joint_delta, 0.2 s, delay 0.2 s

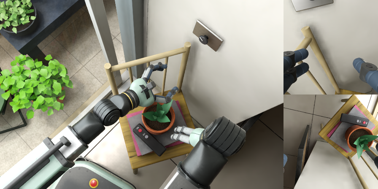R joints 9 110 97 0 -110 -99, 529 -246 913, 0 0 -100, 0 100 0, 126, tips 0 -75 146, 12 74 147, -12 74 147. L joints -18 86 37 20 -20 55, 686 -73 857, 83 -40 -38, -50 -84 -20, 65, tips 0 42 146, 12 -41 146, -12 -41 146. Torso joints 470. Camera 404 -133 1657, 23 13 -96, 48 -88 0

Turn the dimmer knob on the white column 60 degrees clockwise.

L479481547647696387501t500500500i500500500m500500500
